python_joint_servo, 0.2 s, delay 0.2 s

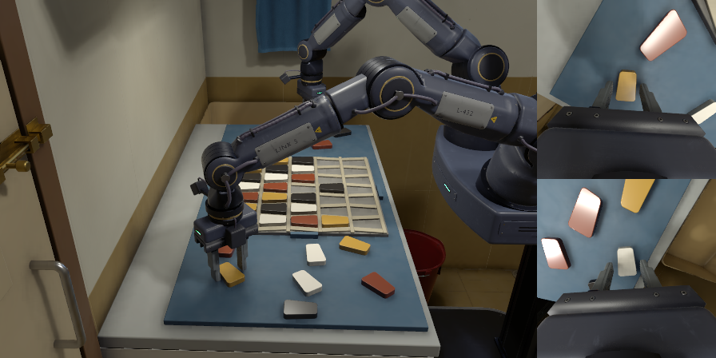R joints -8 52 -53 87 30 48 109, 488 -403 47, 0 0 -100, 42 -91 0, 48. L joints 4 70 -26 40 5 68 113, 660 333 32, 0 0 -100, -79 -61 0, 48. Torso joints 540. Base. Camera 533 1101 650, 5 -88 -48, -100 -5 -2
right.servo_j([-0.147, 0.910, -0.930, 1.523, 0.517, 0.842, 1.898])
right.gripper.move(0.048)
left.servo_j([0.068, 1.216, -0.452, 0.695, 0.088, 1.183, 1.976])
left.gripper.move(0.048)
torso.move(0.540)
base.move(0.000, 0.000, 0.000)

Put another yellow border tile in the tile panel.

left.servo_j([0.071, 1.222, -0.451, 0.691, 0.088, 1.182, 1.971])
left.gripper.move(0.008)
